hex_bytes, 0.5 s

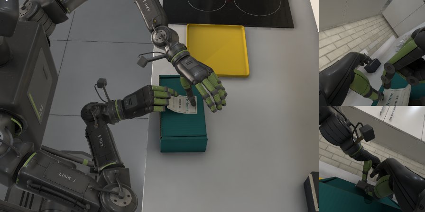R 36 912 687, 89 39 23, 42 -90 -9, 15, tips 15 26 124, 15 68 125, 6 43 74, -10 40 66, -22 39 59. L 126 900 654, 37 76 -53, -44 65 63, 96, tips 15 6 124, 21 -106 124, 4 -106 125, -13 -107 122, -28 -104 103. Base. Camera 1023, 0 81 59, 100 0 0

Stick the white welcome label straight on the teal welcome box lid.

83F76B687800800800DC58008008008008008008008008008008008008008008007FC81180C80080080000080C7F9806800800800800800800800800800800800800800800800
